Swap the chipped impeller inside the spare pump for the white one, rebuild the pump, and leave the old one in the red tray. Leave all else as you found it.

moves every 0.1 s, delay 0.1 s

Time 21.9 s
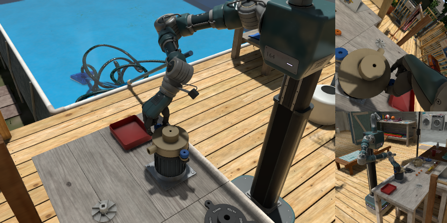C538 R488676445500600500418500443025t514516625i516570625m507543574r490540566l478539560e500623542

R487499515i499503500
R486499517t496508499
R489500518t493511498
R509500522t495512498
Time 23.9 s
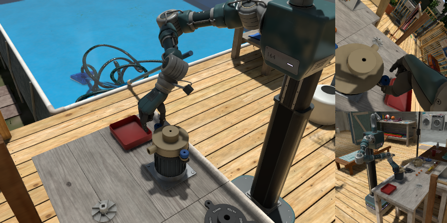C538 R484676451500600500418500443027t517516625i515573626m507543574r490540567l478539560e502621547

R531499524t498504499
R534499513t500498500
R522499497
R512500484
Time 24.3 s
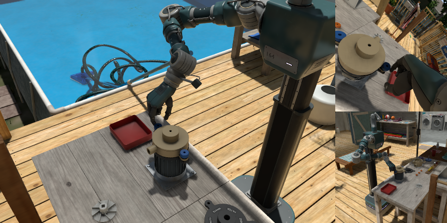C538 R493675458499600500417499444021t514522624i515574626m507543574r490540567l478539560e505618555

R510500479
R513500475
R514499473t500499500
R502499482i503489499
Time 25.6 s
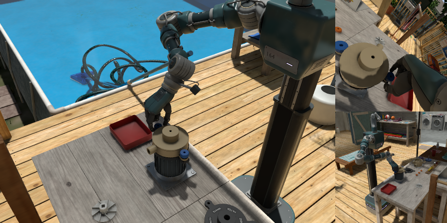C538 R490676450500600500418500443022t515520624i515573625m507543574r490540567l478539560e502622547

R496499519
R507499523
R515499516e506491516
R515500501
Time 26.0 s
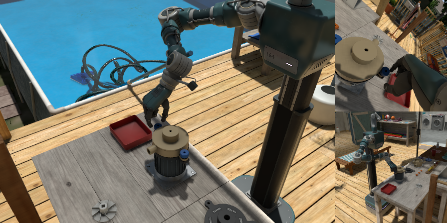C538 R489675457500600500418500443023t515520624i515573625m507543574r490540567l478539560e505619554

R512500488
R510500482
R511499479
R515499474
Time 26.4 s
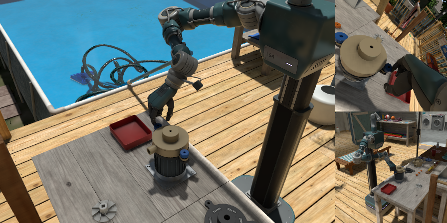C538 R493675457499600501416500445023t515520624i514573625m507543574r490540567l478539560e504620552

R507499471
R485500474i503487499
R473499484i503492499
R479499496
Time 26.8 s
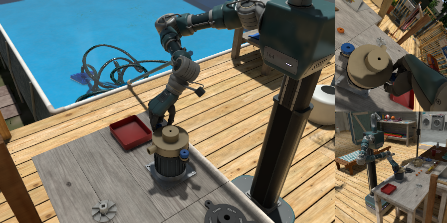C538 R492675446500600501417500444023t515520624i514574625m507543574r490540567l478539560e501624543

R487499508t503504500i500501500
R488499514t502507500i499503501
R487499516t498509500e504490517
R486500517t493511499e504488517
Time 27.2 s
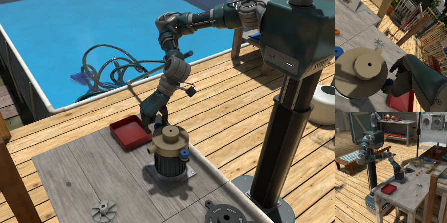C538 R486675447500600500418500443029t521513625i516572625m507543574r490540567l478539560e501622545

R498500520t493514499
R522499525t496512499
R535499520t500501500
R529499506t501496500
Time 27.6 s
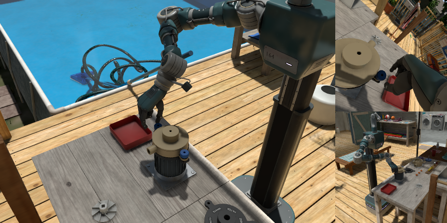C538 R486676456500600500418500443018t514525624i515573626m507543574r490540567l478539560e504618553

R516500490t501495500
R509500482
R510499478
R515499474
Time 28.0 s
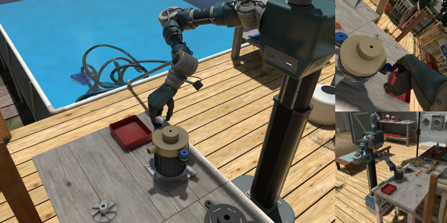C538 R493675456499600500416500445023t515521624i514575626m507543574r490540567l478539560e504620552

R506500474i503491499
R484500477i503487499e492500483
R473499484i503492499
R479499495
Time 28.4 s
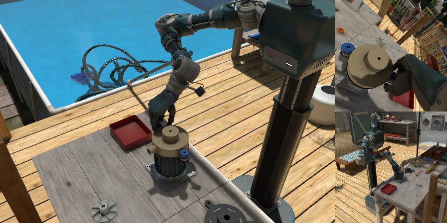C538 R492675447500600500417500444022t515520624i514572625m507543574r490540567l478539560e501623543

R487499507i500501500
R488499514t501506500i499503501
R486499516t498508500i499504501
R485500518t494510499
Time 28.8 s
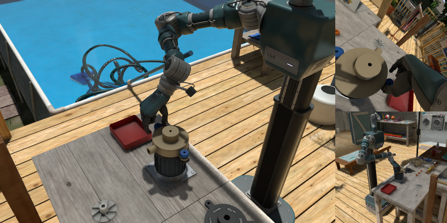C538 R486675447500600500418500443028t521514625i516571625m507543574r490540567l478539560e501621545

R498500520t493513499
R523500525t496512498
R536499520t500501500
R529499506t501497500
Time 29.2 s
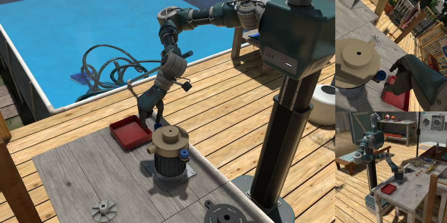C538 R486675456500600500418500443019t514524624i515573626m507543574r490540567l478539560e504619553

R516500490t502495501
R509500482t501497500
R510499477e492507480
R515499474i502498500e492508478
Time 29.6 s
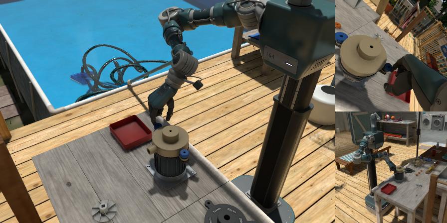C538 R493675457499600500416500445023t515521624i514575626m507543574r490540567l478539560e504621552

R506500474i503490499e493506480
R484500477i503487499e493502484
R473499484i503492499
R479499495
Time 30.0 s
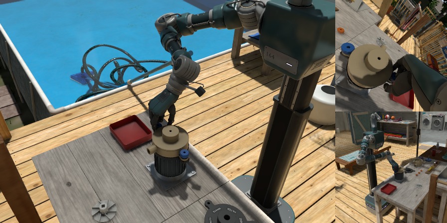C538 R491675446500600500417500444023t514519624i515571625m507543574r490540567l478539560e500623542

R486498507t502503500i500501500
R488498514t501506500i499503501
R487499516t497508500i499504501
R486500517t493510499
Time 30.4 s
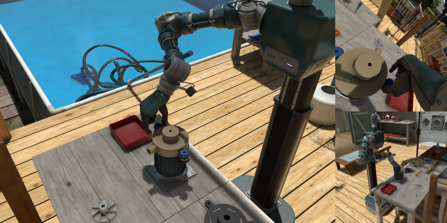C538 R486675447500600500418500443028t521514625i516571625m507543574r490540567l478539560e501622545

R498500520t493513499
R523500525t497511499
R535499520t500501500
R529499505t501496500
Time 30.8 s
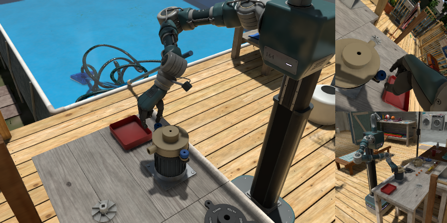C538 R486675456500600500418500443019t513524624i515573626m507543574r490540567l478539560e504619553

R516500490
R509500482t501497500
R510499478e492507480
R514499473i502499500e491506478
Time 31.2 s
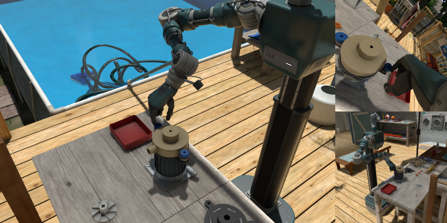C538 R493675456499600501416499445024t515520624i513577626m507543574r490540567l478539560e503622550

R508500479500502499500i503492499e494506483
R490500495500511500500i502488499
R482500504499512500500i502492499
R487500504500508500500i501494500
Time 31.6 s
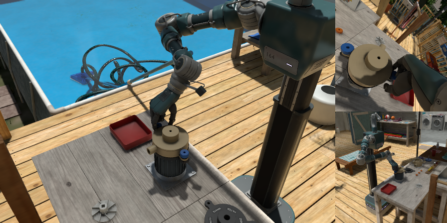C538 R494675449500600500414500450023t515520624i515574625m507543574r490540567l478539560e501624544

Ri500499500
R501499499i499503500
hold
Rt500505500i499497500
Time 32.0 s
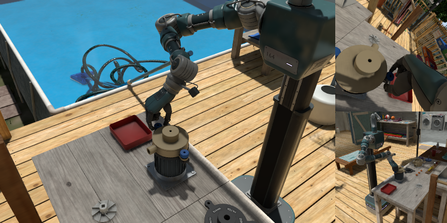C538 R490675450500600500410500456022t515520624i516571625m507543574r490540567l478539560e501624544

R501500499t500510500i500491501
Rt500505499i500497500m500500499r500500499l501500499
Rt501510498i502491498m500500497r500500497l501500497
Rt502515496i503485495
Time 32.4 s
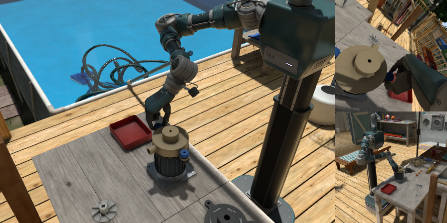C538 R490675450500600500410500456013t515527624i515568626m507543574r490540566l479539560e501624544

R502499500t501516495i502484495m500500497r500500497l501500497
Rt502518495i502482495m500500497r500500497l501500497
R502498500m500500497r500500497
R502498500500487500500m500500497r500500497l500500498
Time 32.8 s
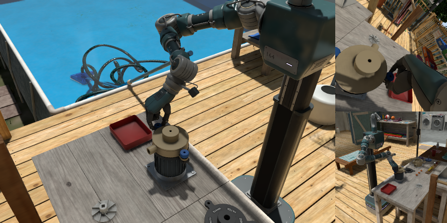C538 R490675450500600500410500456010t515530623i516566625m507543570r490540562l479539556e501624544

R502498500500466500500i502482494m500500497r500500497l500500498
R502496500500459500500m500500497l500500498
R501493500499469501500
R502490499499484500500t497514495i503481494m500500497r500501498l500501499
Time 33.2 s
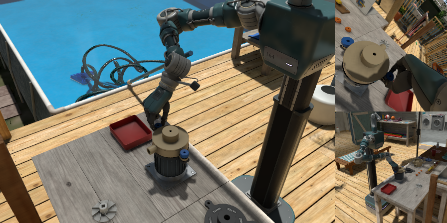C538 R490675450500600501431501428009t519531624i515566625m507543566r490540559l479539553e503619551

R503487498499496500500
R501487501500505500500
R498492505500513500500t499516495i503483494m500501499r499501499l500501499
R497494506500513500500e500498501
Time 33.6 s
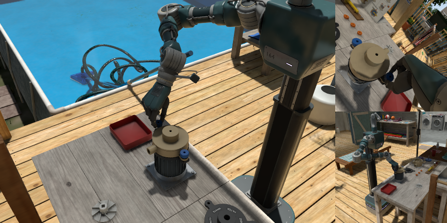C538 R490671450500600500439500420009t515530624i515565625m507543563r491540557l479540552e503616553

R499497504500508500500e500498501
R500499501t502517495m500501500r500502499l500501499e499496499
Re500498500
hold
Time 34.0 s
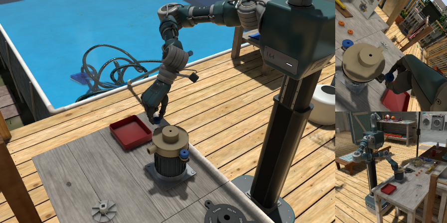C538 R489669452500600500430499428010t515530624i515565625m507545563r490542556l478542551e503615553

hold
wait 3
R503500499
hold
hold
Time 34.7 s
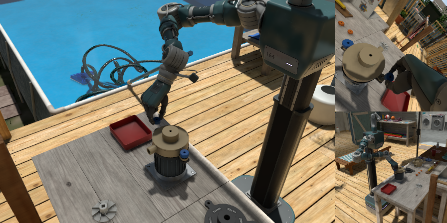C538 R489670452500600500430500428010t515530624i515565625m507545563r490543556l478542551e503615553

hold
R503499506500501500500
R506501514500503500500
R509511526500507500500
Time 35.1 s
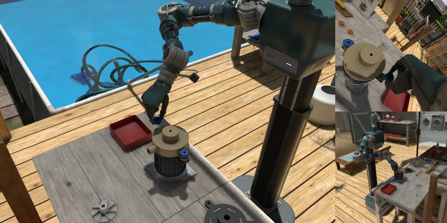C538 R489670453500600500429500429010t515530624i515565625m507545563r490543556l478542551e503615553

R512523534500509500500
R513533536500509500500
R512539531500508500500
R510546520500507500500
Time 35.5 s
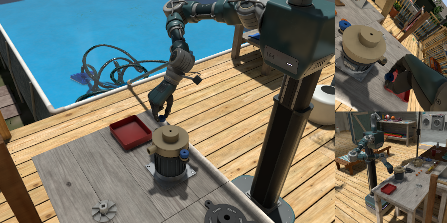C538 R494680466500600499422499438010t515530624i515565625m507545563r490543556l478542551e509614563

R508551510500506500500
R506552501
R505548497500502501500e499522488
R504538495e499520487
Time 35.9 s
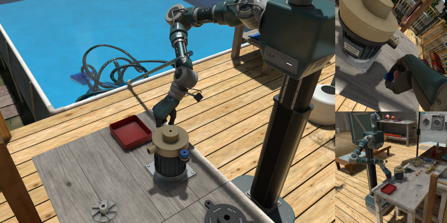C538 R496700470500600499418500443010t515530624i515565625m507545563r490543556l478542551e512621563

R502528495
R502519497
R501513499
R501506499
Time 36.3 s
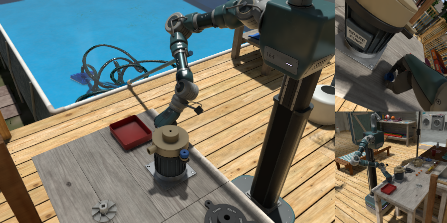C538 R497711469499600499417499444010t515530624i515565625m507545563r490543556l478542551e512628559

hold
hold
R501502500t502513496i502488497
R501501500t501505499i501496499
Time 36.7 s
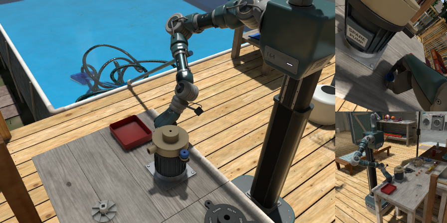C538 R497712469499600499417499444010t515530624i515565624m507545563r490543556l478542551e512629559

R501500500t500499500i500501500
Rt500499500i500501500
Rt500498500i500501500
Rt500498500i500502500
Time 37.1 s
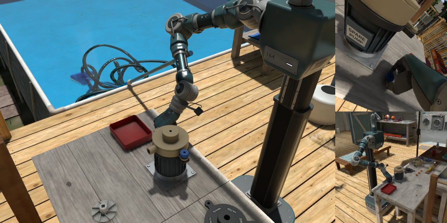C538 R497712469499600499417499444013t515528624i515567625m507545563r490543556l478542551e512629559

R502496500t500493500i500506500m500499502r500499501l500499501
R502491500t500492500i500508500m500499505r500499502
R501482500i499505500m500498507r500498506l500499504
R501473499i500502500m499499507r500499504l501497505
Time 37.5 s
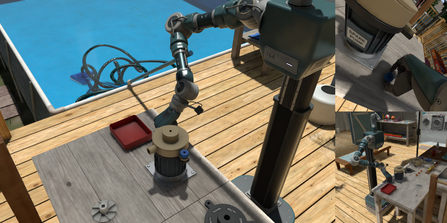C538 R497710469499600499417499444023t515521624i515574625m507544566r490542557l478541552e512628559

R501460497m499500506l501498506
R503451496501501500500t500499501i500501501r500498503
R504446493501502500500r500498503l500501503
R505447489500502500500m500500501r500499503l500500502e491483497
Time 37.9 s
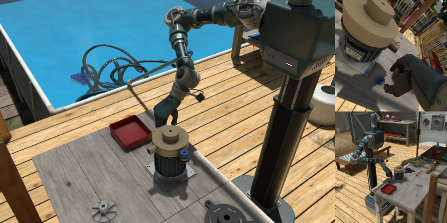C538 R497693468499600500417499445026t515518624i515576625m506543573r490539563l478539558e511623561

R506448484500503500500
R508450479500505500500t500502500i500498500r500501502
R511454472501506499500i500497500
R512458466501507499500
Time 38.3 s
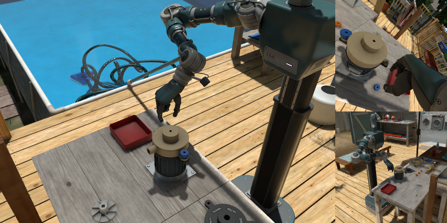C538 R499672461499600499414499449025t515519625i515575626m506543574r490540565l478539560e506619557

R513465460500509500500
R514472456500510500500e480509434
R516479452500511500500
R516485450501511500500
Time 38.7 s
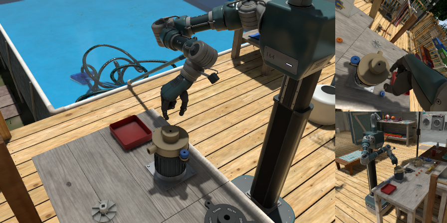C538 R504659444500600499408500461023t515520625i515573626m506543574r490540566l478539560e497623534

R517494448501512500500e494497426
R517503450500512500500e496482433
R514517459500510501500e498478449
R510528471500507500500e501483465
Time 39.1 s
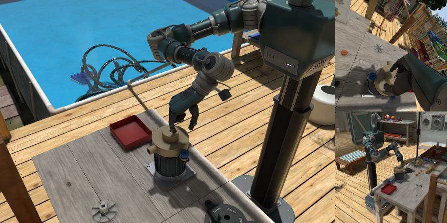C538 R511659421500600500402500478023t515520625i515573626m506543574r490540566l478539560e495619499

R506529485e502495483
R503522494e502502494
R502512499
R501504500
